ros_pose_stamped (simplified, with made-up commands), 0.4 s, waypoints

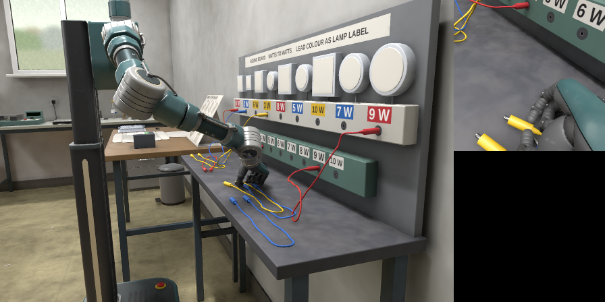R 412 -254 779, -26 38 -89, 80 60 2, 2, tips 18 32 106, 19 55 108, 6 43 73, -10 41 62, -21 39 59. Base. Camera 124 -1269 1085, 22 96 -18, 97 -23 -3
pose: {position: {x: 0.4123, y: -0.2537, z: 0.7793}, orientation: {x: -0.435, y: -0.869, z: -0.114, w: 0.208}}
gripper: {position: 0.0020}
thumb: {thumb_x: 0.0178, thumb_y: 0.0320, thumb_z: 0.1064}
index: {index_x: 0.0187, index_y: 0.0549, index_z: 0.1081}
middle: {middle_x: 0.0062, middle_y: 0.0433, middle_z: 0.0727}
ring: {ring_x: -0.0100, ring_y: 0.0409, ring_z: 0.0618}
little: {little_x: -0.0214, little_y: 0.0391, little_z: 0.0585}
base: {forward: 0.0000, left: 0.0000, turn_left: 0.000}

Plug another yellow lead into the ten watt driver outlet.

pose: {position: {x: 0.4064, y: -0.2542, z: 0.7713}, orientation: {x: -0.435, y: -0.866, z: -0.114, w: 0.221}}
gripper: {position: 0.0000}
thumb: {thumb_x: 0.0187, thumb_y: 0.0378, thumb_z: 0.1034}
index: {index_x: 0.0200, index_y: 0.0476, index_z: 0.1041}
middle: {middle_x: 0.0062, middle_y: 0.0433, middle_z: 0.0686}
ring: {ring_x: -0.0100, ring_y: 0.0428, ring_z: 0.0578}
little: {little_x: -0.0207, little_y: 0.0401, little_z: 0.0546}
base: {forward: 0.0001, left: 0.0000, turn_left: 0.000}
